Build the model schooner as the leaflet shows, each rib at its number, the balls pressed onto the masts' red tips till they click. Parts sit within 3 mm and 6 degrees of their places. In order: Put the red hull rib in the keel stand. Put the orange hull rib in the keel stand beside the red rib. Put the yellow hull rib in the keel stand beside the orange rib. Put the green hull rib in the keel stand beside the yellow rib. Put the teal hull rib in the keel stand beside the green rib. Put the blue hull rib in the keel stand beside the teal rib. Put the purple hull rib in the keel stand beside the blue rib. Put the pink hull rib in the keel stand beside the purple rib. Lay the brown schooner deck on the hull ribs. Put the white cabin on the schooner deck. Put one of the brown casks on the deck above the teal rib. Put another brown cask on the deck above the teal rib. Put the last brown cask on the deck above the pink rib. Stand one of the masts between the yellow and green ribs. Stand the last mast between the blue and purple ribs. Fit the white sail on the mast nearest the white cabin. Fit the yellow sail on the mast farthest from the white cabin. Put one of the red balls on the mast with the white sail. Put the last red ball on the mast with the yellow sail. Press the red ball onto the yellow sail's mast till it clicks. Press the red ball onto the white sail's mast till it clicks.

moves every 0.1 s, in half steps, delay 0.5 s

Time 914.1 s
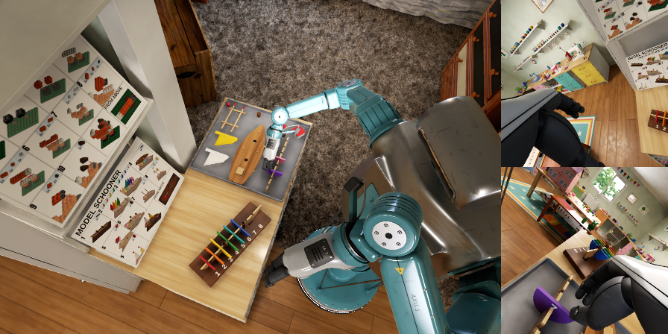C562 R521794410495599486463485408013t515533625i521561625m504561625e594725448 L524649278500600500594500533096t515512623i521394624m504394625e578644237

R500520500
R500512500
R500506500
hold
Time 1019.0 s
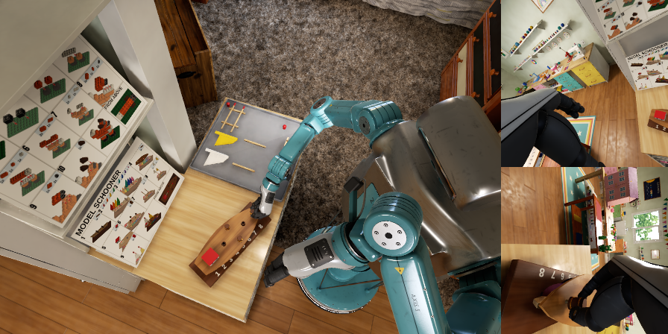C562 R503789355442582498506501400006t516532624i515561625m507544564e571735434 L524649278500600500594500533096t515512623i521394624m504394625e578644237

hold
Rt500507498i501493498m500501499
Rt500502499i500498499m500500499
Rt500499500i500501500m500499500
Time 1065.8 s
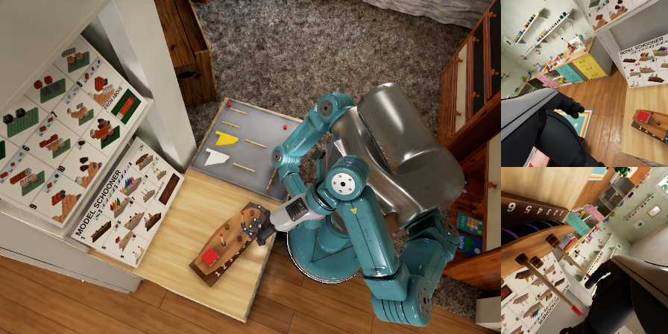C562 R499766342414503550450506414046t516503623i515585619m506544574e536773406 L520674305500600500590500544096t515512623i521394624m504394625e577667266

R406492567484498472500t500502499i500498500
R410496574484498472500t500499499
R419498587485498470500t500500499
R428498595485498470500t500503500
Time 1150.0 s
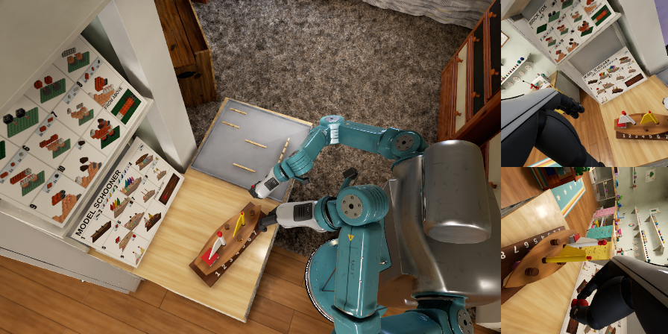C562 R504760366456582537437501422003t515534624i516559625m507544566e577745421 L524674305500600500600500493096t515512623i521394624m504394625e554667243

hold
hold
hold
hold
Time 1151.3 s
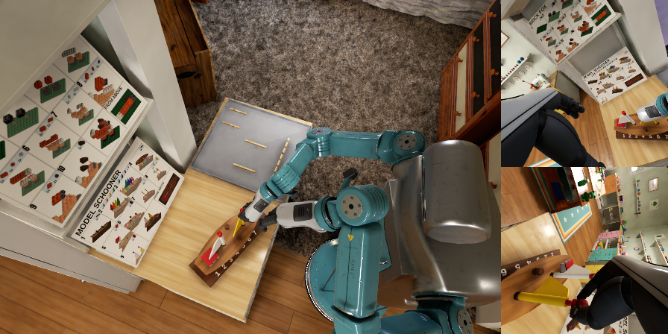C562 R495757343453584528454504411003t515534624i516559625m507544567e565743406 L524674305500600500600500493096t515512623i521394624m504394625e554667243

R500500500500500504500
R499502497499500506500
R499502497499500506500
hold
hold
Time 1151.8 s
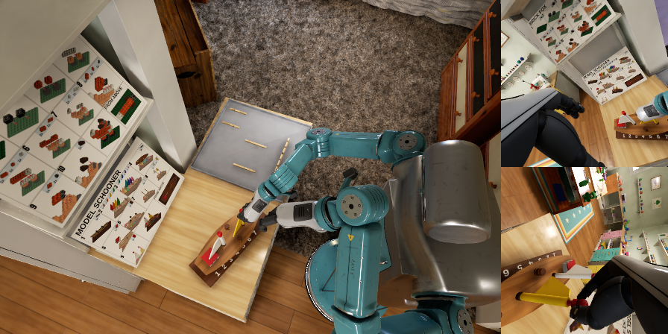C562 R494758343454585528455505411003t515534624i516559625m507544567e564742405 L524674305500600500600500493096t515512623i521394624m504394625e554667243

hold
R499502502
R501504503
R502506501
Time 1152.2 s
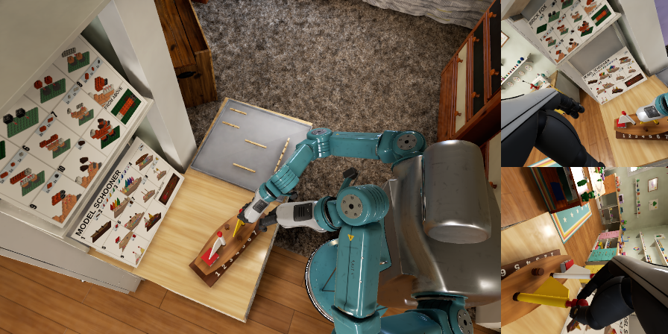C562 R494758343452583527454503411003t515534624i516559625m507544567e565743405 L524674305500600500600500493096t515512623i521394624m504394625e554667243

R500504500
R500504500
hold
hold
hold
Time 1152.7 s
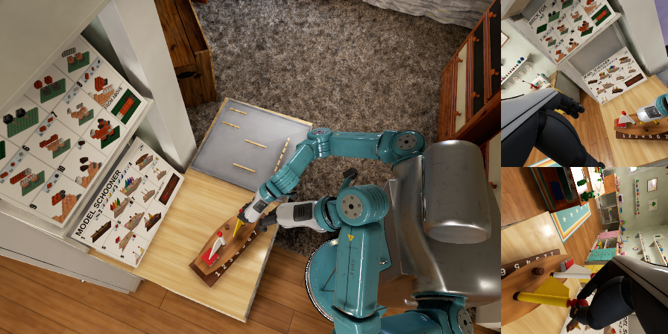C562 R494758343451583527454502411003t515534624i516559625m507544567e565743406 L524674305500600500600500493096t515512623i521394624m504394625e554667243

R498502499
R498504499
R500506500
hold
R500504500
hold
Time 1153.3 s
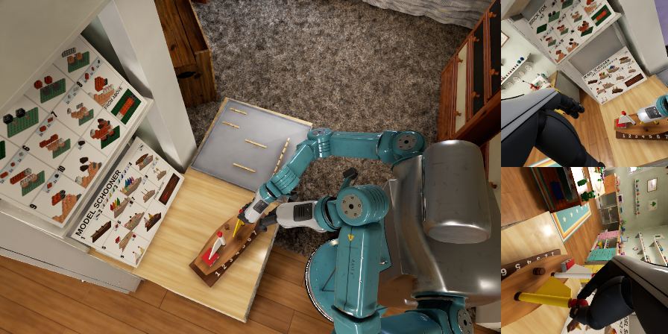C562 R494759343451583527454502411003t515534624i516559625m507544567e566744406 L524674305500600500600500493096t515512623i521394624m504394625e554667243

R500502500
Rt501506498
Rt502507498i501494499
Rt501503499i500497499
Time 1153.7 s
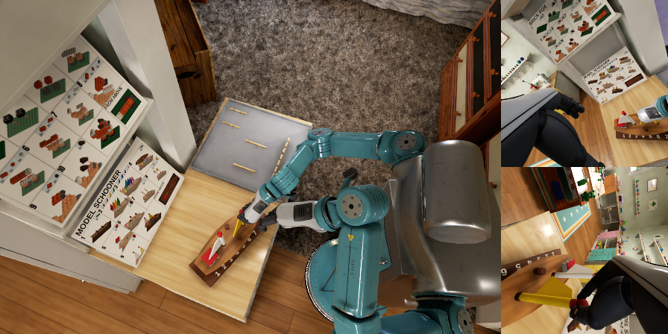C562 R494760343451583527454502411003t515534624i516559625m507544567e566744406 L524674305500600500600500493096t515512623i521394624m504394625e554667243

Rt500499500i500499500
Rt500498500i500501499
Rt500498500i500502500
Rt500498500i500503500
Rt500497500i500503500
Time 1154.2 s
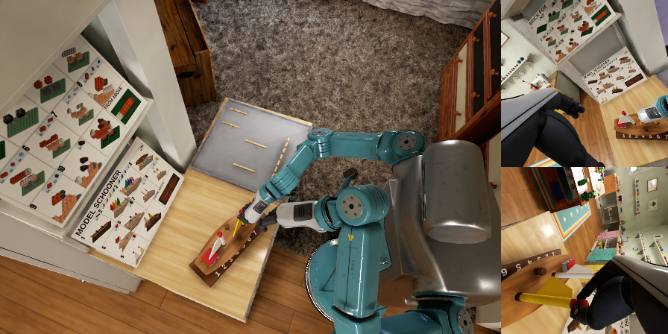C562 R494760343451583527454502411003t515534624i516559625m507544567e566744406 L524674305500600500600500493096t515512623i521394624m504394625e554667243

Rt500494500i499506500m500500502
Ri499506500m500498504
Rm500499505
Ri500502500m500499504
hold
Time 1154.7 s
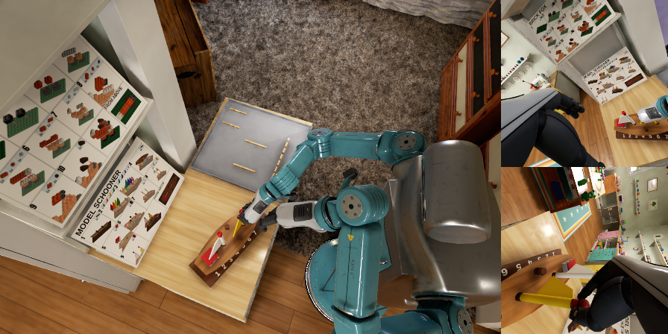C562 R494760343451583527454502411006t515532624i516561625m507544567e566744406 L524674305500600500600500493096t515512623i521394624m504394625e554667243

Rm499500502
Rm499501502
hold
R500488500
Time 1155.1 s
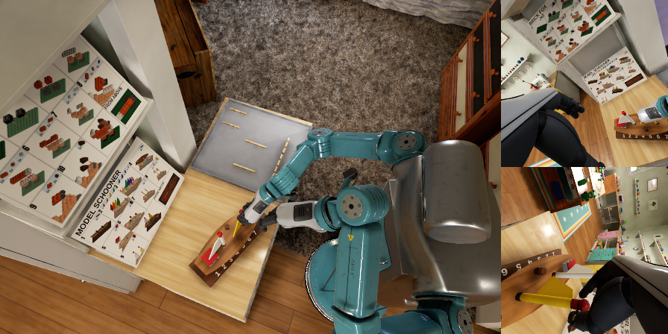C562 R494760343451583527454502411014t515526624i515567625m507543571e566744406 L524674305500600500600500493096t515512623i521394624m504394625e554667243

R500470500
R500460500
R500462500
R500474500
R500488500
hold
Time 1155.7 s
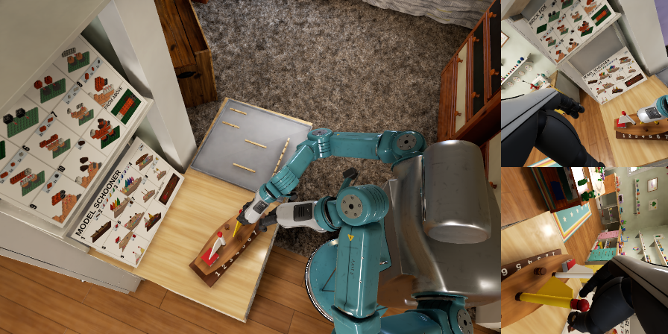C562 R494760343451583527454502411015t515526624i515568625m506544574e566744406 L524674305500600500600500493096t515512623i521394624m504394625e554667243

hold
Rt505502500i500504500m500500501
Rt529515497i500522500m500502517
Rt548534485i503549491m498527544
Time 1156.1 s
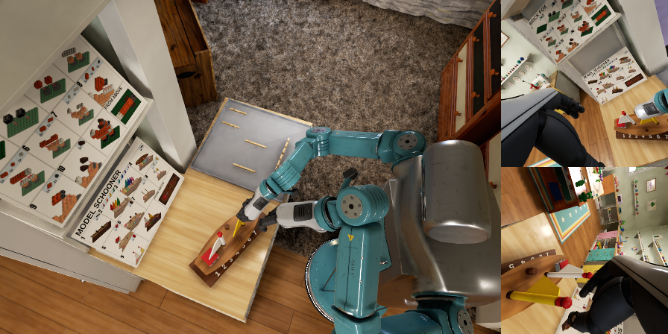C562 R494752343451583527454502411015t515526624i515568625m506544574e563741405 L524674305500600500600500493096t515512623i521394624m504394625e554667243

Rt547552469i505562478m496579544
Rt521559457i509548476m499600516
Rt494550461i509525483m501584483
Rt487528478i506509492
Ri503507494
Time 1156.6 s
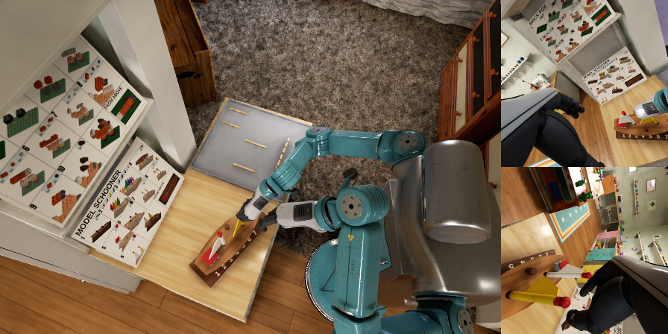C562 R494752343451583527454502411015t523529624i515574626m506543578e563740405 L524674305500600500600500493096t515512623i521394624m504394625e554667243

Rt494503499i501505495m500504496
R499500495498498499500
R498500485495496497500
R496502479488492493500t499501499i500499500
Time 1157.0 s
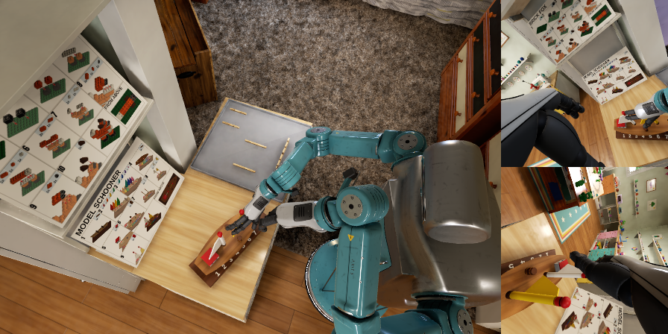C562 R494752343451583527454502411033t570584590i522634606m503629621e563740405 L524674305500600500600500493096t515512623i521394624m504394625e554667243

R496508479481488489500i501503496
R498514485476486485500
R497518489473484483500i501504495
R495520492473484483500
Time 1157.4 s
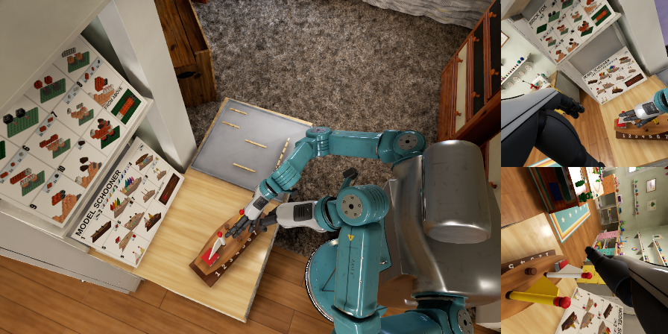C562 R494752343451583527455502411030t556603575i526642599m504654602e563740405 L524674305500600500600500493096t515512623i521394624m504394625e554667243

R496522495472484485500i500499500
R497524498472484485500i500503496
R496524500473484483500
R496524500473484483500
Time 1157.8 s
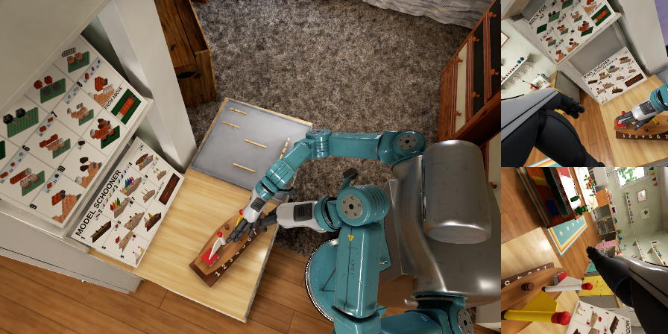C562 R494753338456589512462494408028t556604574i526640601m504653602e563742404 L524674305500600500600500493096t515512623i521394624m504394625e554667243

R496526500470484484500
R497528501473484483500
R496526502474484484500i500499500
R497526501477486488500i500503496
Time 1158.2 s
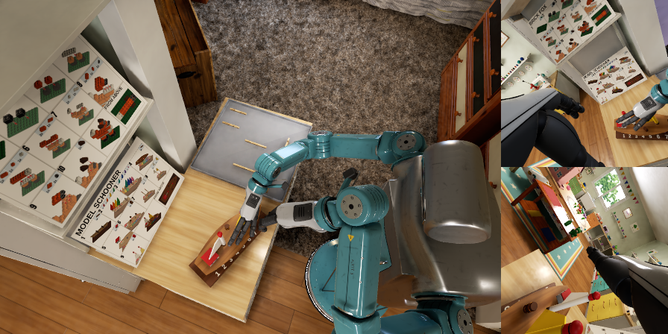C562 R493758336467594489471479407027t555604574i526639603m504653602e566745404 L524674305500600500600500493096t515512623i521394624m504394625e554667243

R499528502484492492500
R500522500491496495500
hold
Ri500499500
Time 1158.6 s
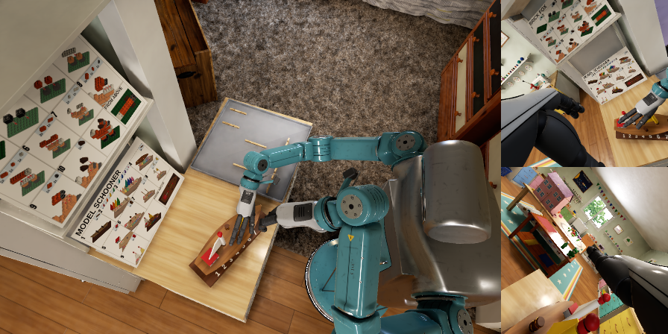C562 R493763335481592466478463410028t555604574i526641600m504653602e566748402 L524674305500600500600500493096t515512623i521394624m504394625e554667243

R500500500i501503496
hold
hold
hold
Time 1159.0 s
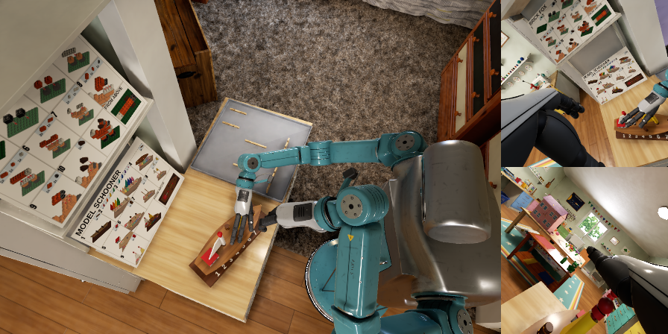C562 R493768335490588454482453414028t555604574i526641601m504653602e566749398 L524674305500600500600500493096t515512623i521394624m504394625e554667243

R499512502i500499500
R500524504i500503496
R501528503
R500524500
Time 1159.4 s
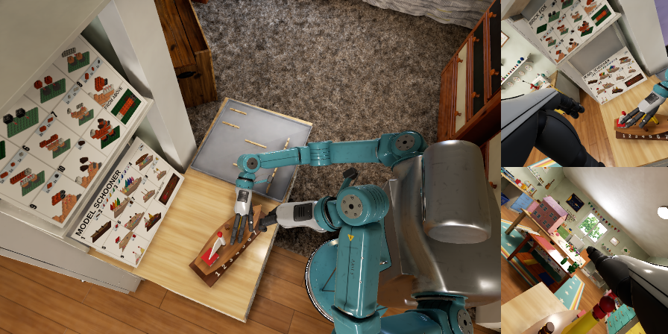C562 R493769335490588454482453414028t555604574i526640601m504653602e566749398 L524674305500600500600500493096t515512623i521394624m504394625e554667243

R500520500
R500516500
R500520500i500499500
R500528500i500503496
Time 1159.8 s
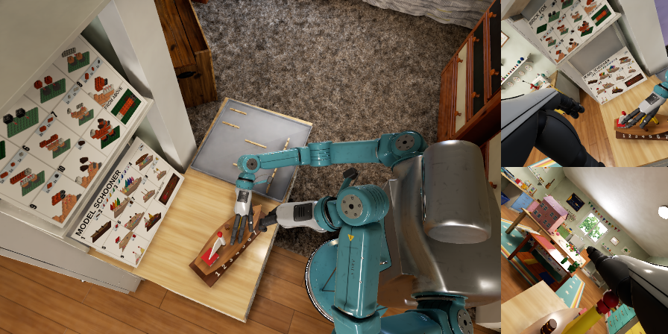C562 R493771335490588454482453414027t555604574i526639602m504653602e566750398 L524674305500600500600500493096t515512623i521394624m504394625e554667243

R502536501
R501544503
R501540503i501503496
R503540502
